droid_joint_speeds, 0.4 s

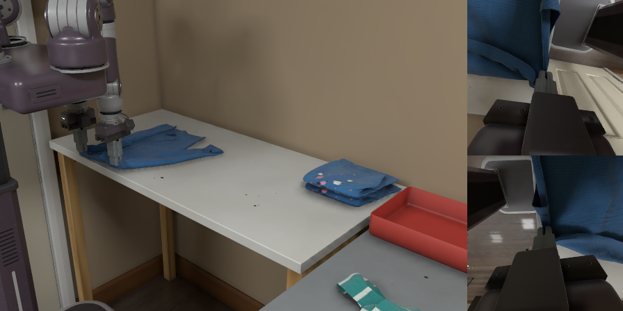R joints -43 26 87 66 -11 2 -45, 234 -28 29, -1 -1 -100, 99 16 -1, 4. L joints -21 41 64 99 1 -25 -71, 218 131 34, 0 0 -100, -100 1 0, 3. Torso joints 851. Base. Camera -544 -1234 624, 67 63 -38, 68 -73 0

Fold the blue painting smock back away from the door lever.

[-0.01, 0.01, 0.01, -0.01, -0.01, -0.01, 0.00, 0.96, 0.00, 0.01, 0.00, -0.01, 0.00, -0.01, 0.00, 0.96, 0.000, 0.000, 0.000, 0.000]
